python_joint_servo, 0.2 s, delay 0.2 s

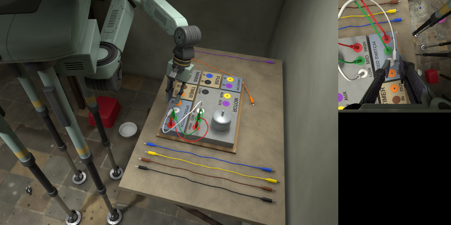R joints -78 115 70 136 43 80 60, 479 -46 115, -20 -21 -96, -87 49 7, 22. Torso joints 603. Base. Camera 405 -749 845, 5 65 -76, 100 -8 0
arm.servo_j([-1.353, 2.015, 1.229, 2.370, 0.743, 1.393, 1.044])
arm.gripper.move(0.022)
torso.move(0.603)
base.move(0.000, 0.000, 0.000)

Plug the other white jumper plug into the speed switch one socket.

arm.servo_j([-1.119, 2.026, 1.208, 2.425, 0.907, 1.541, 0.766])
